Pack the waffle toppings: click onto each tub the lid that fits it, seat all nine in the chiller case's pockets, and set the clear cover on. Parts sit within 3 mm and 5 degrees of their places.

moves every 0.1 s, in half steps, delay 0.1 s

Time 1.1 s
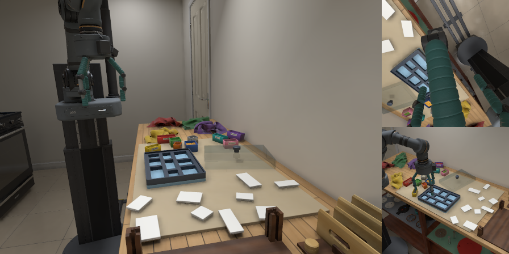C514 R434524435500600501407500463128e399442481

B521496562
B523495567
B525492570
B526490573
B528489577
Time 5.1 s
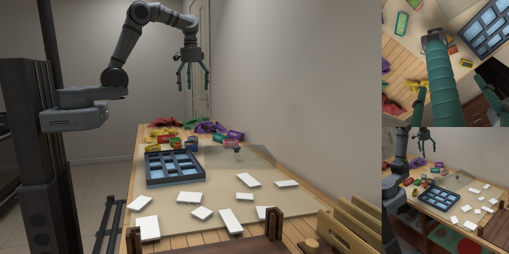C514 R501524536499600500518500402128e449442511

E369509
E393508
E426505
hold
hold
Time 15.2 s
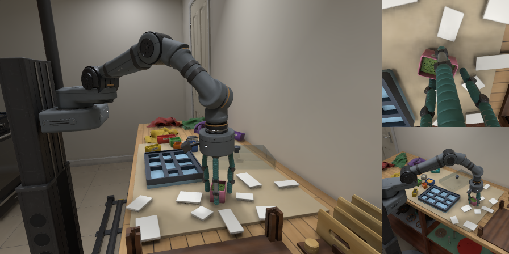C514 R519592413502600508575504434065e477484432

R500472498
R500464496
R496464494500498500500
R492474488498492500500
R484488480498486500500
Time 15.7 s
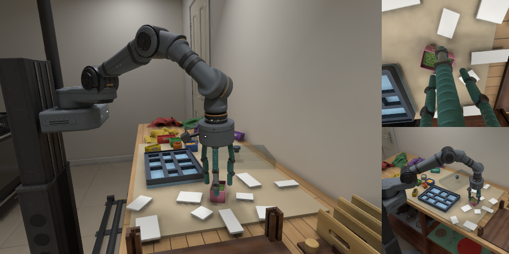C514 R519585411502600507576503435065e475480432

R475494466496478500500
R467498453496472500503
R465500449494468500500
R463502449494468502500
R465506451494468502500
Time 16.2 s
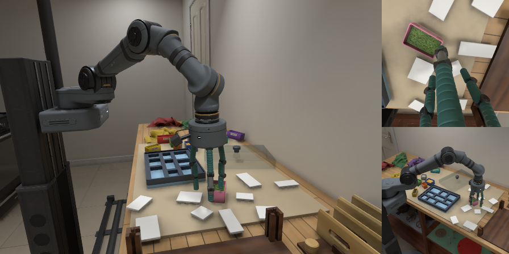C514 R510584399501600503591501458068e469477426

R469514453494468500500
R477520468496474500500
R486522484498482502500
R496514494498490502500
R500506498
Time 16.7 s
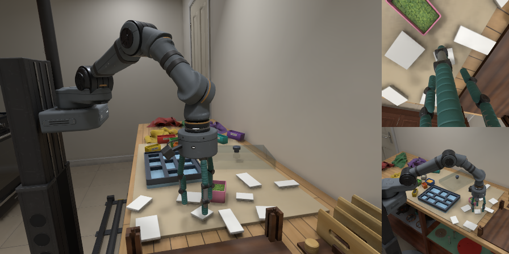C514 R505588392500600500598500478068e467479421

hold
hold
hold
hold
R502512502
R504524502
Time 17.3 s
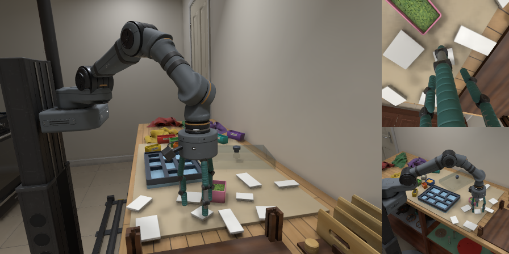C514 R505588392500600500598500478068e467479421

R504530502
R502528502500502500478
R500518500
hold
hold
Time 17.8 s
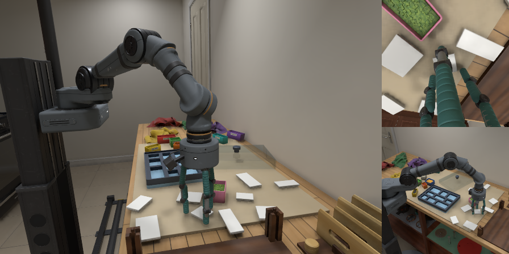C514 R505595392500600500597500477061e469484420

hold
hold
R500486500
R500470500
R500452500
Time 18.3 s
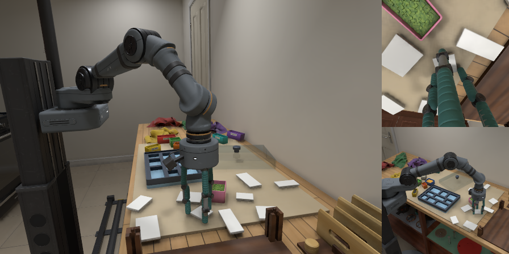C514 R505593392500600500597500477054e468482421

R500440500
R498448502500500500500
R498464502
R500482500
hold
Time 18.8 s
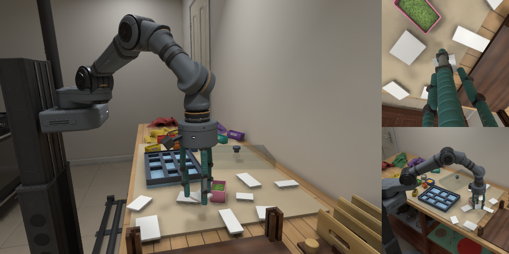C514 R505580392500600500597500477054e466474423

hold
hold
B500501500
B500509500
B500524500
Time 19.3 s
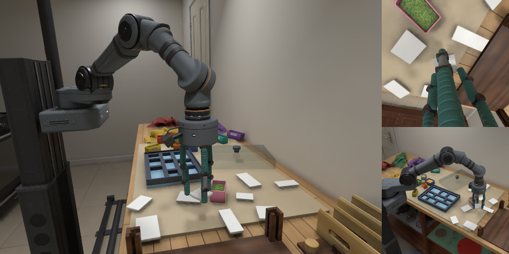C514 R505580392500600500597500477054e466474423

R500498504 B500539500
B500549501
B499552501
B499547500
B500536500
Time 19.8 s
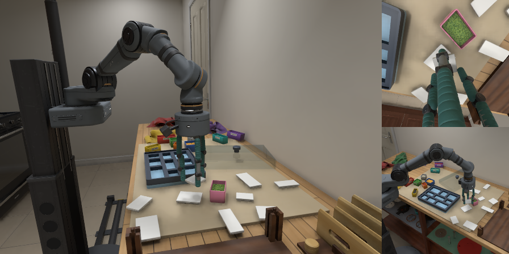C514 R500580419500600499597500477054e461474449

B500520500
hold
hold
hold
hold
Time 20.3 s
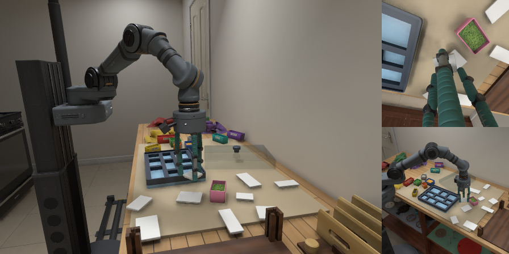C514 R499580422500600500597500477054e460474453

hold
hold
hold
hold
hold
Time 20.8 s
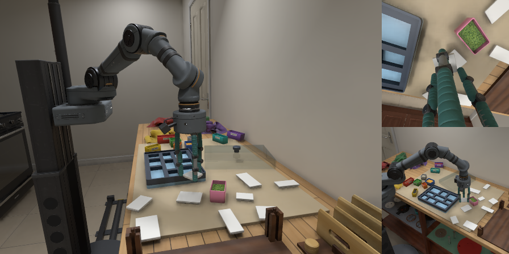C514 R499580423500600500597500477054e460474453

hold
R500486508
R502472520500502500500
R505464548500504500500
R505464576
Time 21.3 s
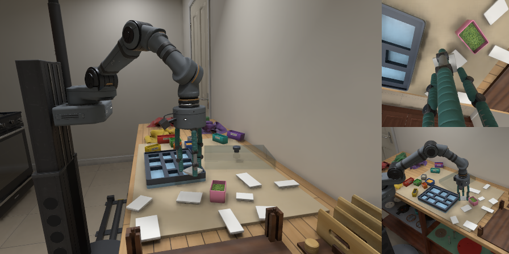C514 R500575428501600500597499476054e459469457

R506470596500504502500
R508480604502506502500
R508486606502506502500
R508490606
R508492608500504500500
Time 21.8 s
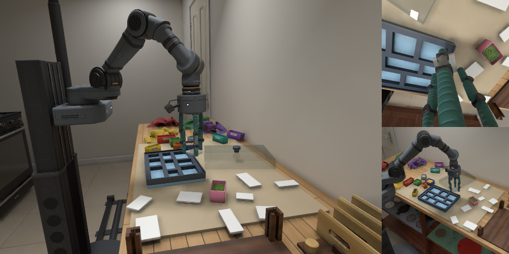C514 R502570453500600499596500472054e460460472

R508494608500506500500
R508496608502506500500
R508496608502504500500
R508498608502504500500
R508500608502504500500
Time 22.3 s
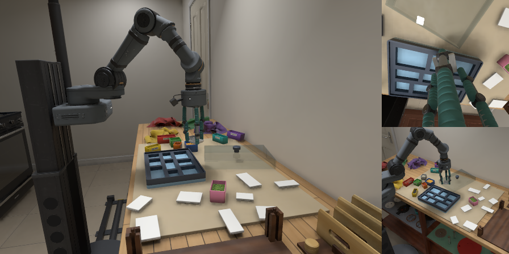C514 R504568482500600499595500468054e462454491

R508500608502506500500
R508500608
R508502608500504500500
R508504608500506500500
R508504608502504500500
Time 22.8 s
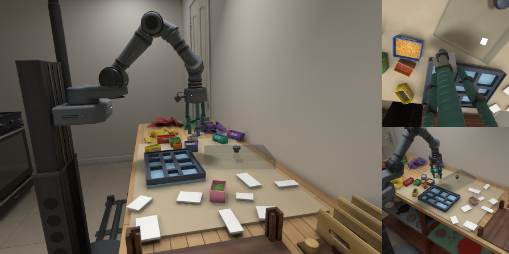C514 R506569515500600499593500462054e464453514

R508504608502504500500
R508508606502506500500
R508510608
R508514606502504500500
R508518604500506500500
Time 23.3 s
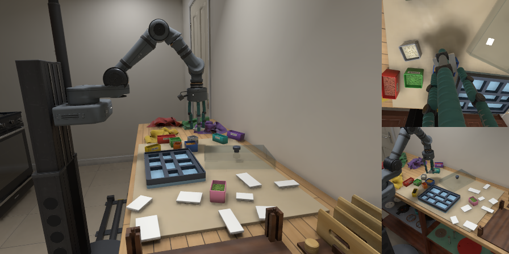C514 R508571544499600500591501458054e467457533

R508524596
R506530586502504498500
R505532558
R503528528502502498500
R502518508
